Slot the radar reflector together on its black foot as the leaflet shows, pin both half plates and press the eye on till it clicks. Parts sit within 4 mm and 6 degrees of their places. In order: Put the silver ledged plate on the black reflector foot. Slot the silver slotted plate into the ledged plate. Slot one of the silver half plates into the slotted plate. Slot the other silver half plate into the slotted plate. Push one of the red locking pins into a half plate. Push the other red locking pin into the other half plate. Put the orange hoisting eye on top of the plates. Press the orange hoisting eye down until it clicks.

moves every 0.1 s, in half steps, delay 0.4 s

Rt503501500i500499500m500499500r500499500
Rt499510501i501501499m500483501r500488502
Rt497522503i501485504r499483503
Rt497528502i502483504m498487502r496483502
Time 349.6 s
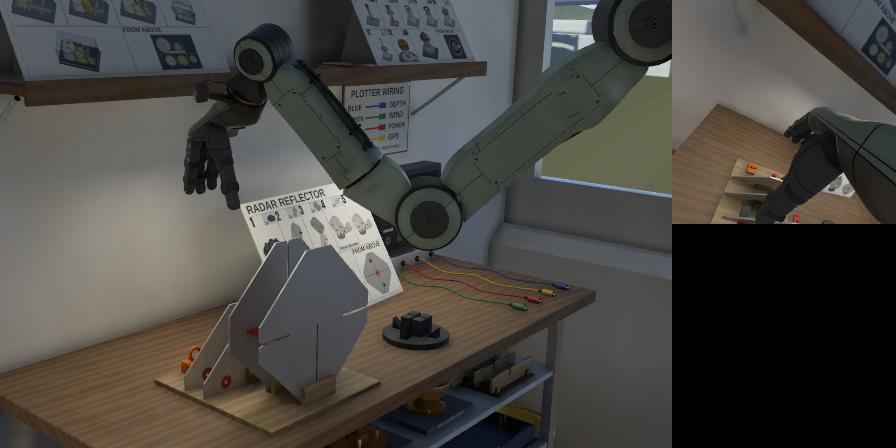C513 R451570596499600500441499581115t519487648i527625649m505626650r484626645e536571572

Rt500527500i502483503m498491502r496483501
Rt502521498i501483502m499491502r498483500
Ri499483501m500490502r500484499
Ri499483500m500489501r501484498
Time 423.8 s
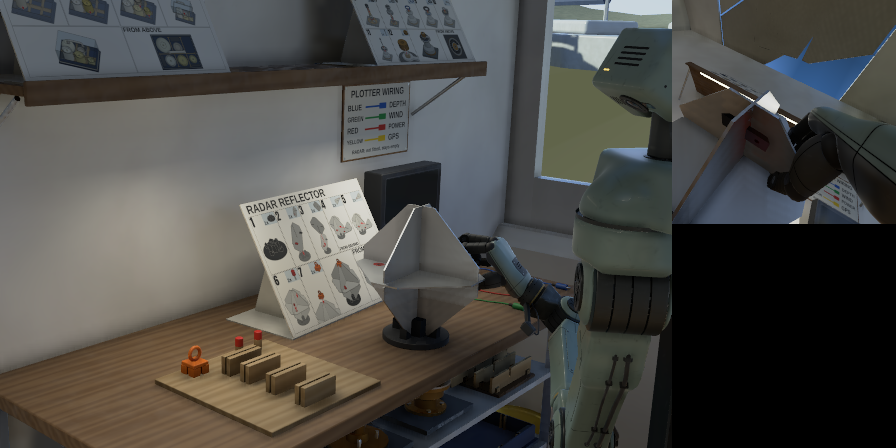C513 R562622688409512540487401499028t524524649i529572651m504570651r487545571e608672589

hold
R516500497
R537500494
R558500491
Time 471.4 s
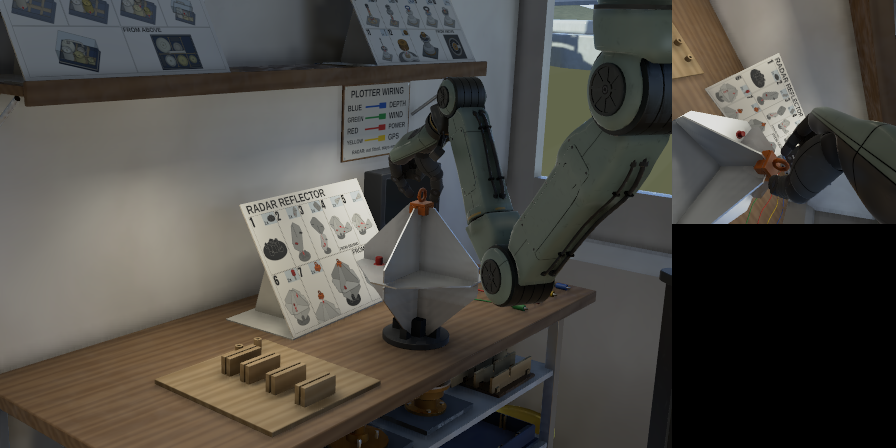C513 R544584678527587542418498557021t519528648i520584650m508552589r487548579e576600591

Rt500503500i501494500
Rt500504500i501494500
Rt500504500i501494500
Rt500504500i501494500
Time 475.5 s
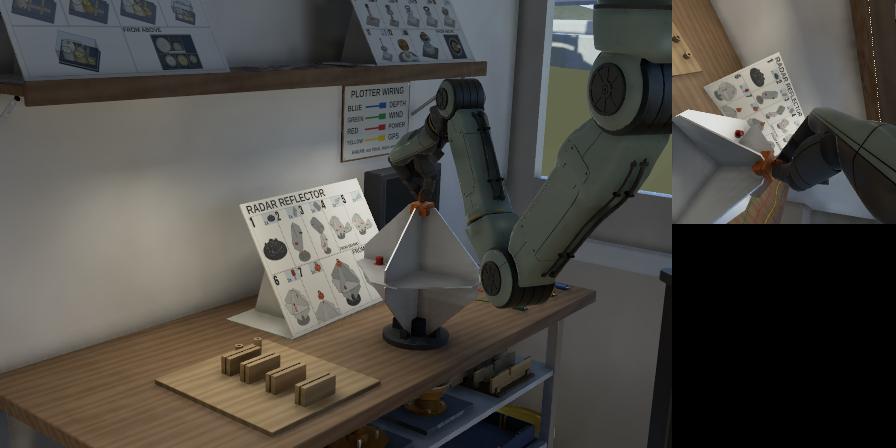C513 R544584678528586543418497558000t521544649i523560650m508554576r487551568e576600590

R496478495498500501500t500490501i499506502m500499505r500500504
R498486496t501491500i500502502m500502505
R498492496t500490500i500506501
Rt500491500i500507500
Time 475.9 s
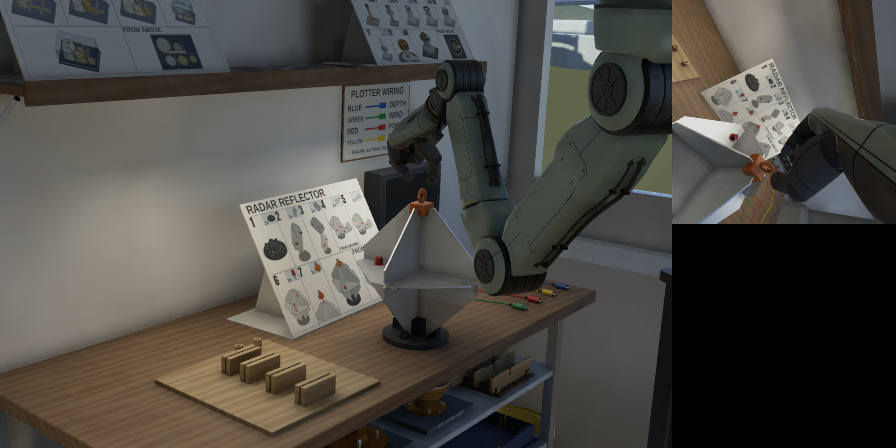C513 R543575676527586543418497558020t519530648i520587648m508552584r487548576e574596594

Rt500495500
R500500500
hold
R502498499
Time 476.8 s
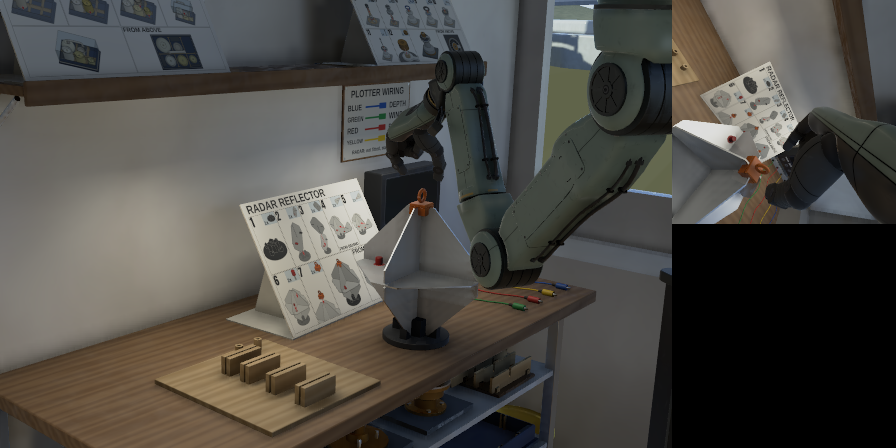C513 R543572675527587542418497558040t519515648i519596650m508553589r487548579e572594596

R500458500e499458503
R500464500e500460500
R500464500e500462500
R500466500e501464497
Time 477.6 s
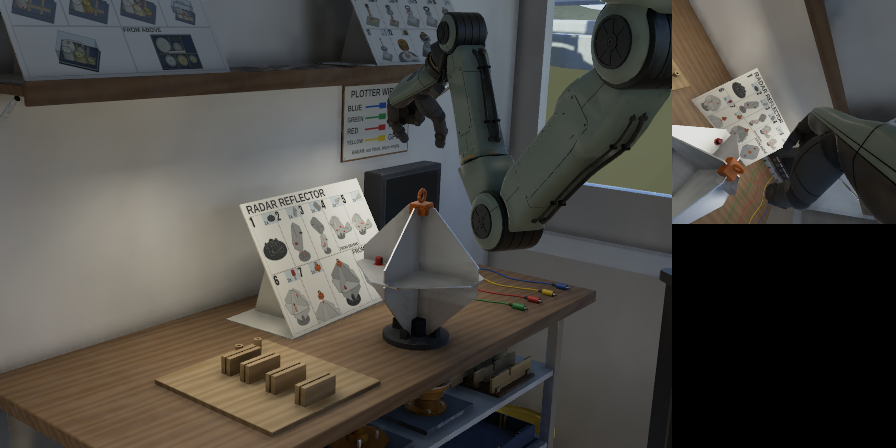C513 R543555676527587542418498558040t519515648i519596650m508553589r487548579e572577597

hold
hold
hold
hold
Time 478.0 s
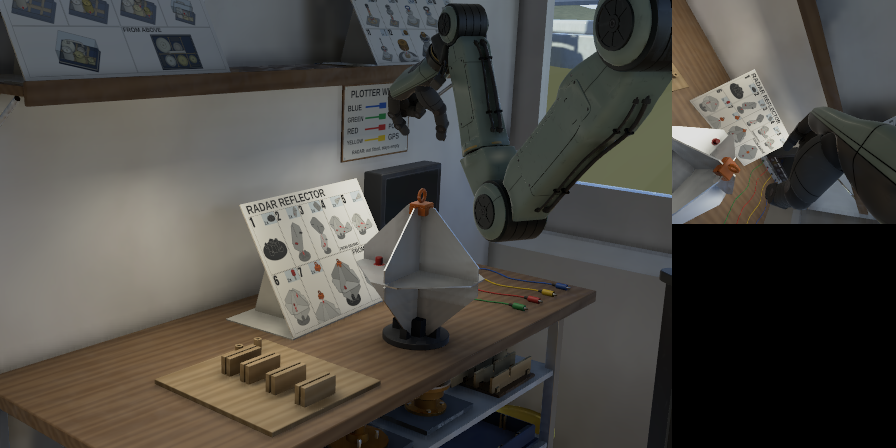C513 R543553675527587542418498558040t519515648i519596650m508553589r487548579e573574596

hold
hold
hold
hold
R499500498
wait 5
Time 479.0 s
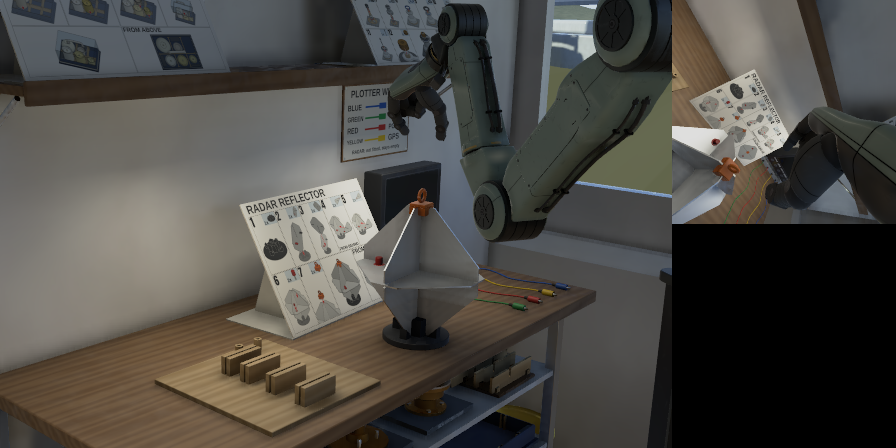C513 R543553675527587542418497558040t519515648i519596650m508553589r487548579e572574596

hold
hold
hold
hold
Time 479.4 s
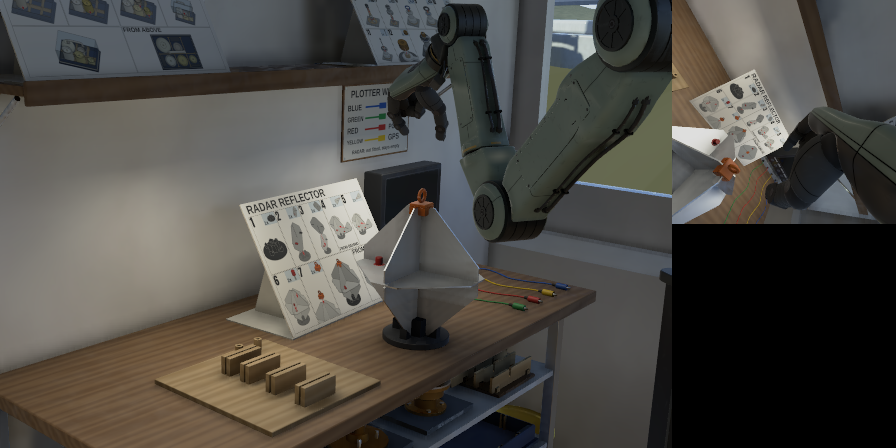C513 R543553675527586542418497558040t519515648i519596650m508553589r487548579e572574596

done
